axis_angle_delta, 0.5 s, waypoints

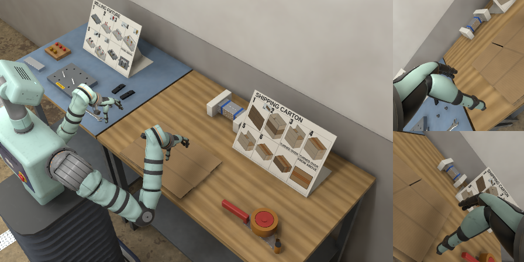R 432 -287 226, 0 0 -100, 100 0 0, 81, tips 13 -10 103, 18 89 104, 3 90 105. L 394 94 214, 0 0 -100, -100 0 0, 81, tips 29 2 105, 19 -94 102, 3 -93 105. Base. Camera -325 -1251 1643, 46 51 -73, 70 -71 -5

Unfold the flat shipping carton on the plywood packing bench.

right position: 0.0 0.0 0.0
left position: 0.0 0.0 0.0; gripper: 2.4; thumb: 2.0 -8.8 -4.3; index: 0.3 -2.6 -2.0; middle: 0.0 -3.6 -1.9
base: 0.0 0.0 0.0
